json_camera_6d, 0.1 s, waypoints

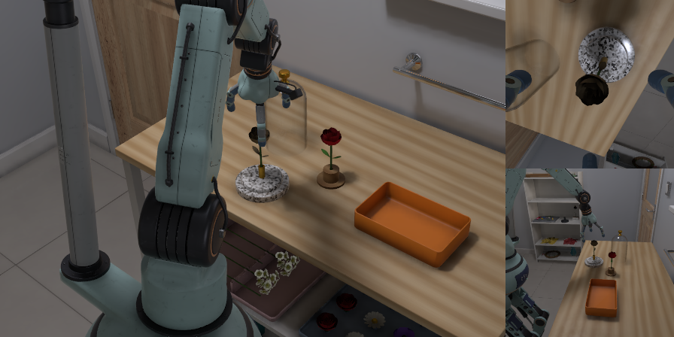R 16 -118 1677, 3 60 80, -83 46 -31, 128, tips 0 -72 147, 62 36 146, -62 36 147. Base. Camera 1134, -5 -79 -61
{"arm": {"position": [0.016, -0.118, 1.677], "rotation": [0.551, 0.654, -0.519, -0.834, 0.457, -0.309], "gripper": 0.128, "thumb": [0.000, -0.072, 0.147], "index": [0.062, 0.036, 0.146], "middle": [-0.062, 0.036, 0.147]}, "base": [0.000, 0.000, 0.000]}

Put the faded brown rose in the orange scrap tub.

{"arm": {"position": [0.016, -0.118, 1.677], "rotation": [0.551, 0.653, -0.520, -0.834, 0.456, -0.311], "gripper": 0.126, "thumb": [0.000, -0.069, 0.147], "index": [0.060, 0.034, 0.146], "middle": [-0.060, 0.034, 0.146]}, "base": [-0.001, 0.000, 0.000]}
